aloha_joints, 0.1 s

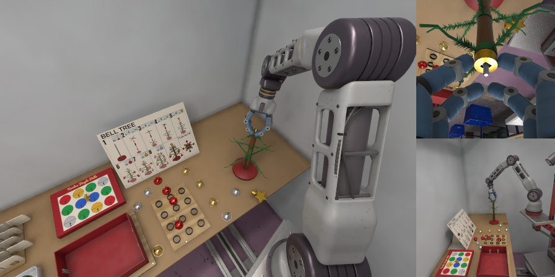R joints 45 30 101 10 69 113, 585 -304 318, -12 35 -93, -95 -30 1, 25, tips 18 -20 147, 18 21 147, -18 9 143, -18 -10 143. Torso joints 521. Base. Camera 360 223 939, 43 -46 -78, -73 -68 0
[0.778, 0.527, 1.758, 0.178, 1.204, 1.965, 0.20, 0.018, -0.020, 0.147, 0.018, 0.021, 0.147, -0.018, 0.009, 0.143, -0.018, -0.010, 0.143, 0.521, 0.000, 0.000, 0.000]

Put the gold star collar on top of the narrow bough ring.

[0.786, 0.524, 1.763, 0.198, 1.194, 2.007, 0.31, 0.018, -0.027, 0.147, 0.018, 0.029, 0.147, -0.018, 0.023, 0.146, -0.018, -0.024, 0.146, 0.521, 0.000, 0.000, 0.000]
